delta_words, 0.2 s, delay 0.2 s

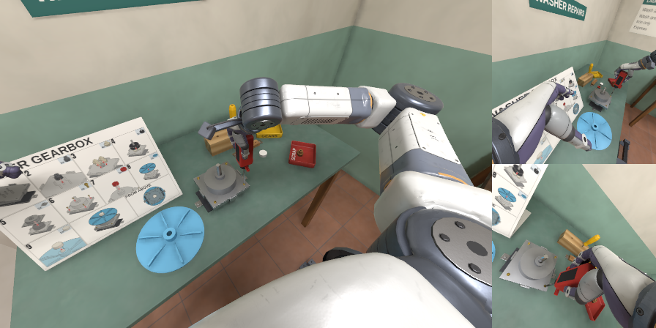R -16 370 389, 9 100 3, -44 1 90, 36, tips 14 20 124, 20 71 125, 4 72 125, -12 72 121, -28 68 109. L -448 273 169, 74 68 3, -2 7 -100, 96, tips 15 12 123, 21 -104 125, 4 -106 125, -13 -107 122, -28 -104 102. Base. Head -28 48. Camera 600, 0 74 67, 100 0 0

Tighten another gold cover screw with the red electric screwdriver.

R right 1 down 6 cw 1 close 15t502533489i500481495m500492497r500495499l500501500 L away 1t500500500i500499499 B500500500 E501500
